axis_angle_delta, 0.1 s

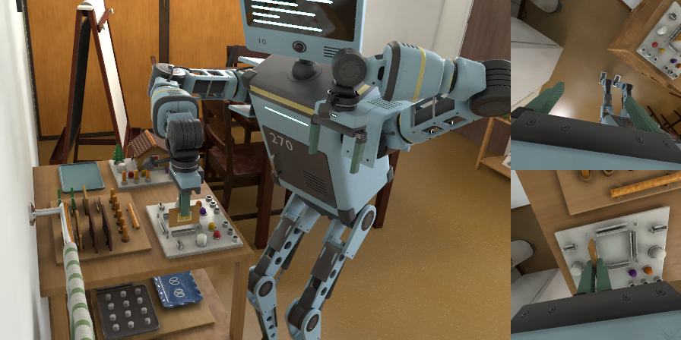R 520 15 85, -1 -1 -100, -32 -95 1, 6. L 316 295 289, 0 0 -100, 0 -100 0, 110. Base. Camera 1170 905 740, -64 -64 -43, -73 68 8

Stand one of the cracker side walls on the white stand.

right position: -0.1 0.2 -0.2; rotation: 0.10 0.04 -0.99 0.6; gripper: 0.7
left position: 0.0 0.0 0.0
base: 0.0 0.0 0.0
